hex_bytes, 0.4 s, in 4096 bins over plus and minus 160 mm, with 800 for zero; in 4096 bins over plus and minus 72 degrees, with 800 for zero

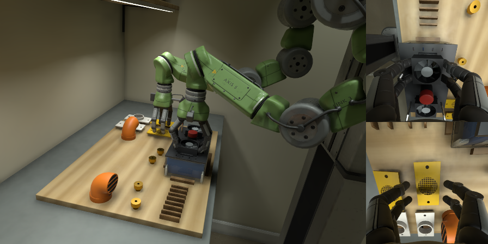R -46 414 928, 1 100 0, -20 0 -98, 68, tips 18 -42 146, 18 42 147, -18 43 146, -18 -42 147. L 56 358 675, 0 100 -1, -98 0 19, 55, tips 18 36 146, 18 -35 146, -18 -35 146, -18 35 146. Base. Camera 473, 4 39 92, 100 -10 0

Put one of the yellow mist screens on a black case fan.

8198158938008017F287B80084780080079F8008007A580180085E800800800800800800800AEF800800800800800800800800800800800800800800800
